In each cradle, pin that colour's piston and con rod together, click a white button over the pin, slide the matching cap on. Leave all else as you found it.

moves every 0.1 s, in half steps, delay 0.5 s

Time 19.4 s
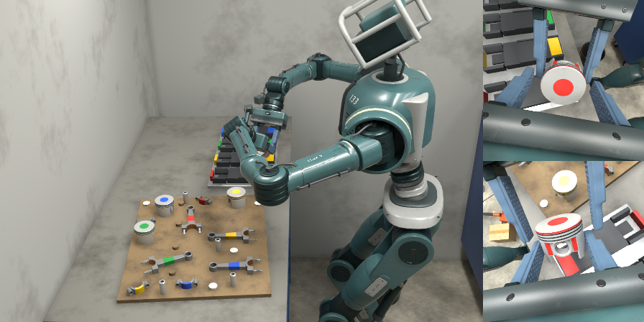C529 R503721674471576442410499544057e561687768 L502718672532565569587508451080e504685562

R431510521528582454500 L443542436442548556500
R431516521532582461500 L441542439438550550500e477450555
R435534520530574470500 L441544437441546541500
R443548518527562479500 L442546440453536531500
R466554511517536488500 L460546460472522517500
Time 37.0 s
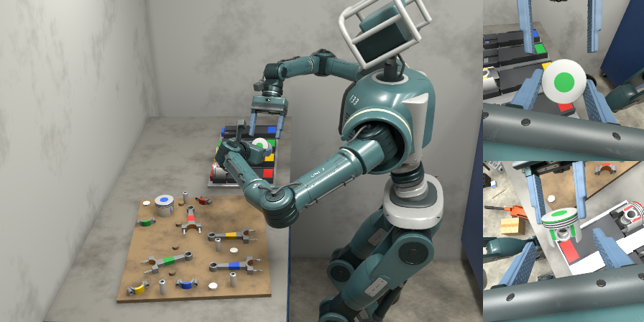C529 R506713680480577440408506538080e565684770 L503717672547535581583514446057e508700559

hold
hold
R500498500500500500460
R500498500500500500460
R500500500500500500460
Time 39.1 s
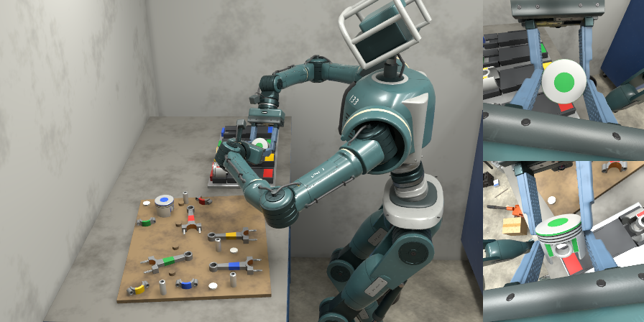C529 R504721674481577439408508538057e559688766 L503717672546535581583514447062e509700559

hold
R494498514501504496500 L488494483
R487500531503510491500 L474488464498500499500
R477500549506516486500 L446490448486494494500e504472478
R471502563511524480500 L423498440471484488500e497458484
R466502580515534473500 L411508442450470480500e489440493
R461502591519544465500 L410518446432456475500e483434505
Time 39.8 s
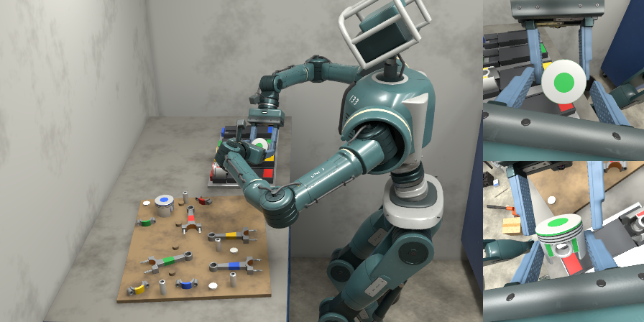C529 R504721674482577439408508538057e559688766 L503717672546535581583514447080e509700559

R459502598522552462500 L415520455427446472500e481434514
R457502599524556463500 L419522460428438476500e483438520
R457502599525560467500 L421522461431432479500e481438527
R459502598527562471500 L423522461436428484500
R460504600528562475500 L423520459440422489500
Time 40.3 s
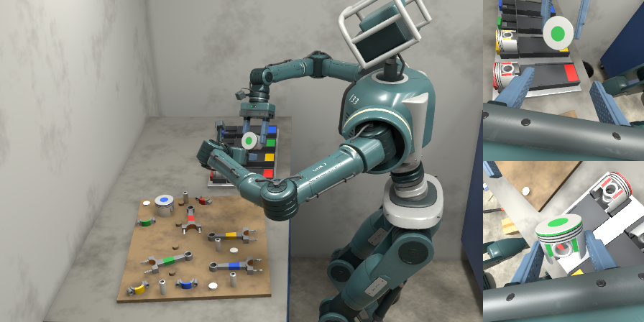C529 R496721690485585450421519558057e560685767 L485717658539551576591491459080e508692555

R457506599529558479500e473470475 L420518458446418496500
R460518594526552484500 L418518456451416503500e486456544
R462528587524546489500 L413520456456416507500e485462553
R473542563517532493500 L411522456464424511500
R484552536511518496500 L416528457473438513500
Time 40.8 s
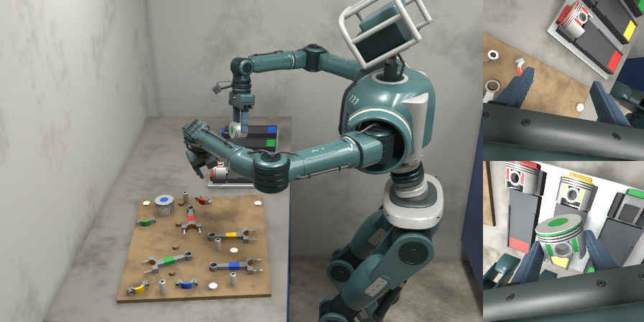C529 R486722716494597476468521593057e556677764 L464723647515586549590468530080e504676561

R492546515 L438528469484464509500
R497534505 L465528481495486504500
R500518500 L485520492
hold
hold
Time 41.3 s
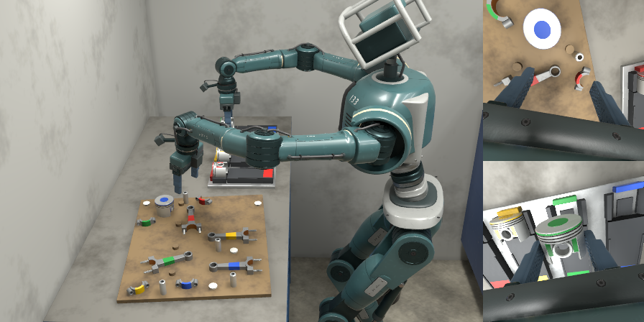C529 R477729737501600497509503600057e549673758 L442728635488599512546495589080e500666573

hold
hold
R500508500 L485498507
R500516500 L471496513
R500522500502502499500 L459504517
R500522500 L459516517
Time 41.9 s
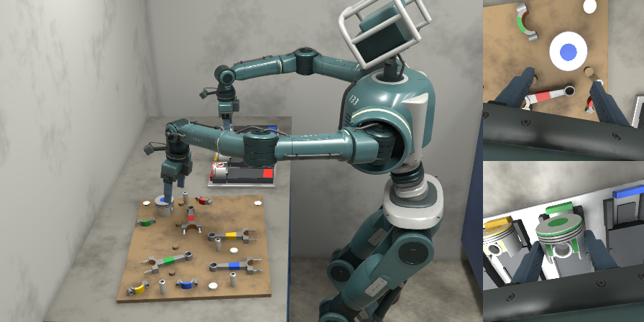C529 R476735738501600498510502599057e548677757 L435733632484599506536500593080e498669578

R500522500 L474532510
R500524500 L490544503
R500522500 L498542499
R499518498 L500534500e501508504
R500510500 L501520502e501504502
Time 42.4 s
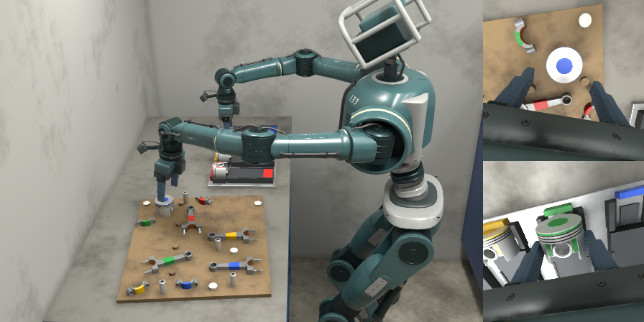C529 R476739738501600499511501599057e548678757 L429733634485599506536500593080e497670585

hold
hold
hold
R500500500500500500523 L500498500500500500460
L500498500500500500460
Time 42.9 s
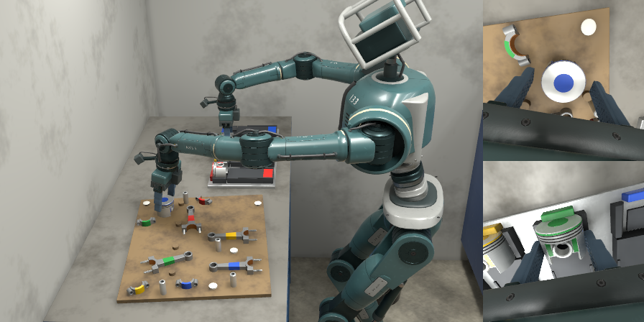C529 R476744738501600499511501599057e548681757 L427743635484599506536500593080e496676590

L500500500500500500460
L500500500500500500460
L500500500500500500460
L500500500500500500490
L500500500500500500490
L500500500500500500490
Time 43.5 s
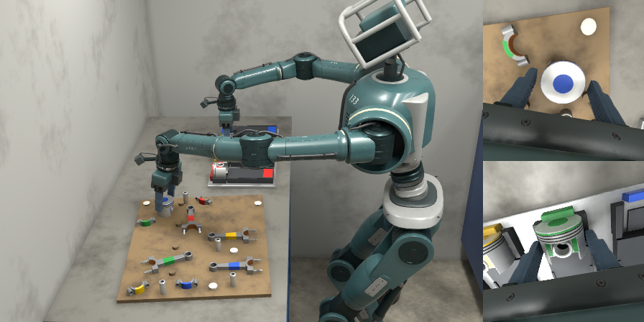C529 R476744738501600499511501599066e548681757 L427743635484599506536500593068e496676590

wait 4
R500482500 L500478500
R501462498500498500500 L504452501500498500500
R510438486498494501500 L522422510505490496500
R520426469493488504500 L549410523512480492500e506448465
R532426442485468511500 L583422539524464482500e511452446
R544434419476450518500 L610448552532448474500e514468437
R553450406472436523500 L628472561535438464500
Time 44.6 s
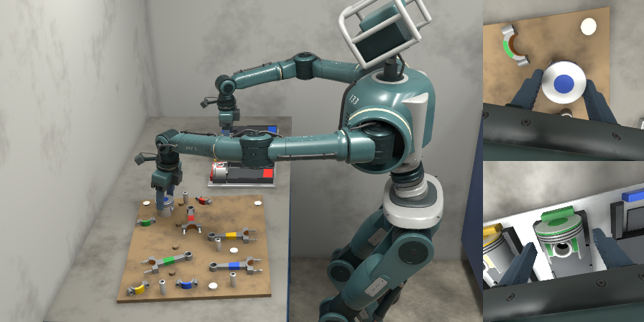C529 R476743738501600499511501599080e548681757 L427742635484599506536500593057e496676590

R553460400470428530500e547510538 L633482564535432456500
R554466398470426539500e549512537 L635488565532428448500
R554468398471428542500 L633488566531428444500
R555468399474432546500 L633490566526434442500
R554466398477438549500 L633488564524440440500e510508470
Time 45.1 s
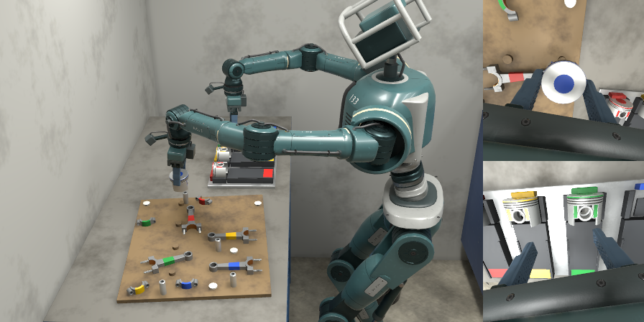C529 R482726727495599489489511599080e554675763 L442723643492598518511483598057e499665579

R553470406484450543500 L625488560517450447500e505502484
R545474421487464533500 L610488552512462457500e503500491
R532482442492478521500 L583494539508476470500e500500500
R522488462497490509500 L554496527505488484500
R512494479 L527498515
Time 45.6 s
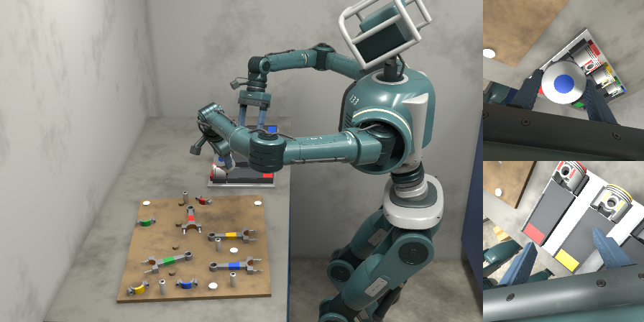C529 R498715699478586454424514563080e567680772 L480719661516586548438471573057e502667566

hold
R500500500
hold
R499502498
R495512491
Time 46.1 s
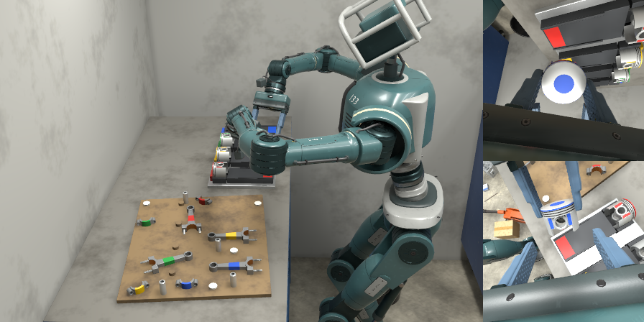C529 R507710682472577442410500543080e568681772 L502717671525576560416487552057e503666566

R490526480501498498500
R487536473
R487540471
R488534474
R492528480
R495516489
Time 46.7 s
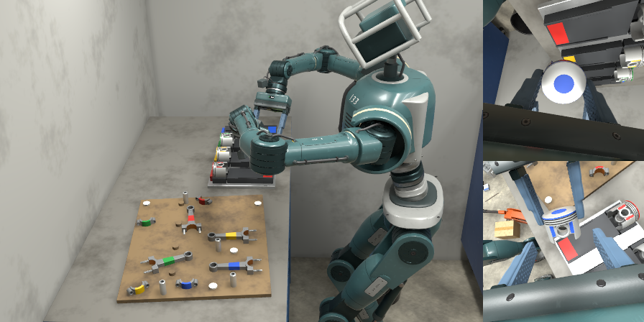C529 R507711681473577442410500543080e567682772 L503717672525576560416487553057e503666566

hold
hold
hold
R500500500500500500460
R500500500500500500460
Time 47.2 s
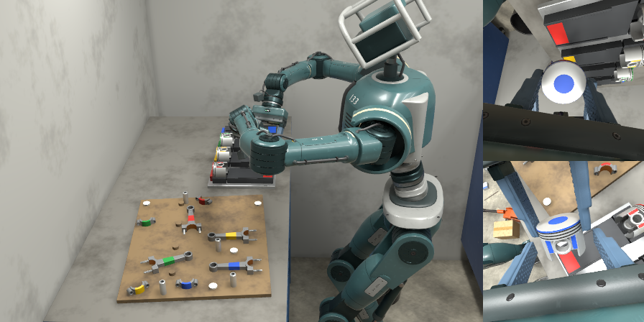C529 R504720675474577442409501542080e561686767 L503717672525576560416487553057e503666566

R500500500500500500460
R500500500500500500460
R500500500500500500460
R500500500500500500490
R500500500500500500490
R500500500500500500490
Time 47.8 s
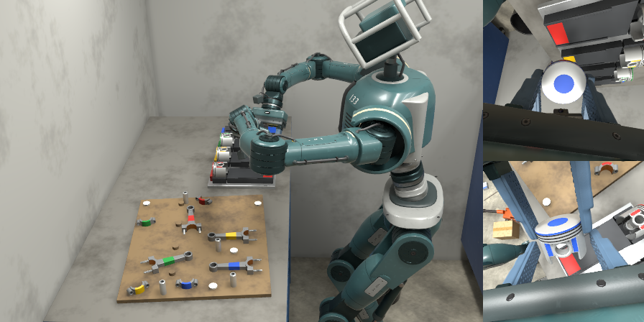C529 R504721674474577442409501542067e560686767 L503717672525576560416487553057e503666566

hold
hold
hold
hold
L500500500500500500523
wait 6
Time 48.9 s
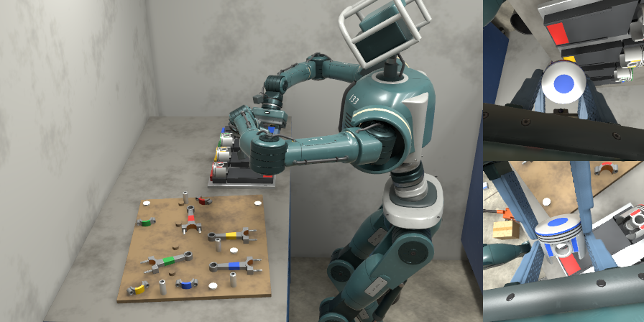C529 R504721674474577442409501542057e560686767 L503717672525576560416487553058e503666566

hold
R495498518501504498500 L493484485500500500460
R491500538502508493500 L482470470501502502460
R484500564504514486500 L457472448500514513460
R479502580506520479500 L438486433499530525468
R470500599509528474500 L426504429498550540500
R469502610510534472500e516476512 L428516434496568554500e503502495
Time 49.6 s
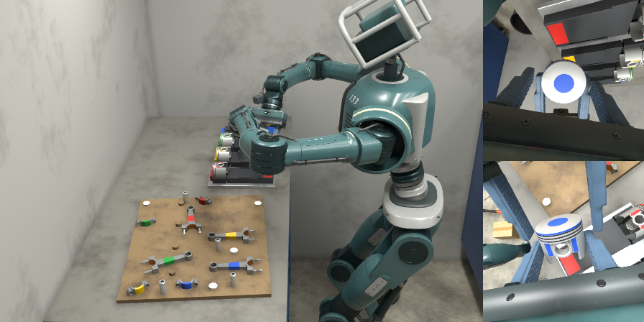C529 R504721674474577442409501542057e560686767 L503717672525576560416487553080e503666566

R469502618513542469500e511472509 L430522442495578558500e496500507
R469502618515546468500e503474503 L436522449494582554500e493502512
R469502616517548468500e495476497 L441524451492586550500e492504515
R469502616518548469500e486478496 L442524453490588549500e491504517
R469502618518550471500e484478490 L442522455488590543500e491500519
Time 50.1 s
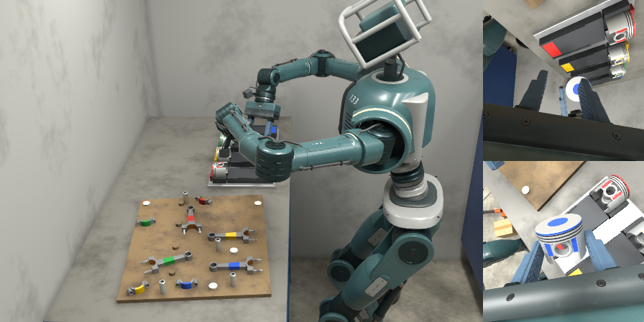C529 R498721694478584451420513558057e566683771 L489713656523582553437471572035e506667559

R469502618520550475500 L442522453487590540500e491500519
R469502616521550479500 L441522451486592536500e491502519
R469502616521546481500 L440524449485592532500e493504517
R468510614521544485500 L438528448481594527500e492502521
R470524607519538488500 L436534449480594523500
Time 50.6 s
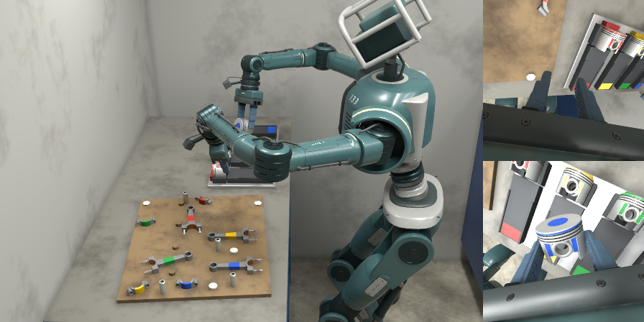C529 R490722725488595471455521587057e564677771 L473719643514593533520465592035e504668562

R476542585516528491500 L439546450480584517500
R484556557511518495500 L445556456483570512500
R490552528506510498500 L464554471490542507500
R497540509 L486546488
R500522500502500501500 L497526497
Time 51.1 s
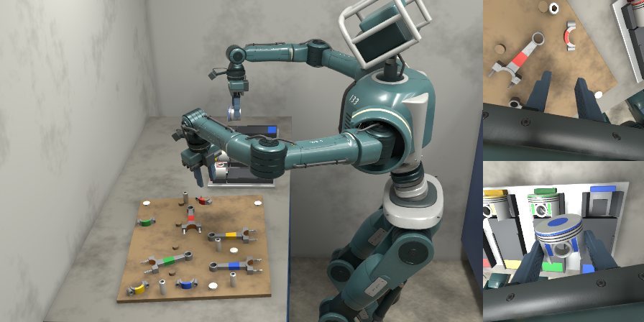C529 R483723752497599489495511599057e559673767 L458725632506599513583488554035e502669566

hold
hold
hold
R500510500 L500514500
R500522500499500498500 L500528500
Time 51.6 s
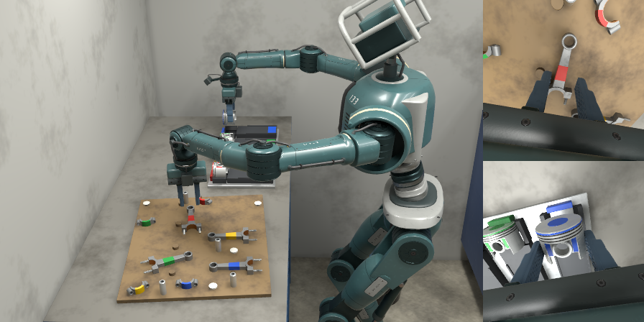C529 R479734766501600497511503599057e554678763 L447738623500600499600500508035e500674571

R500532500 L500540500
R498532501 L501542502e501512502
R500530500 L501540502e498510507
R500526500 L501530502
R500514500 L500516500
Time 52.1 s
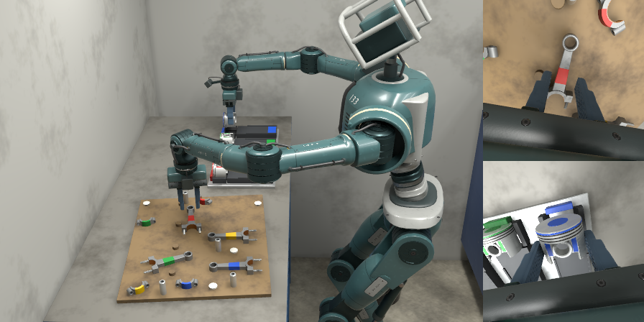C529 R479738766501600498511502599057e554679763 L447742622500600500600500508035e500676571

R499504498
hold
L500500500
R500502500500500500523 L500500500500500500465
hold
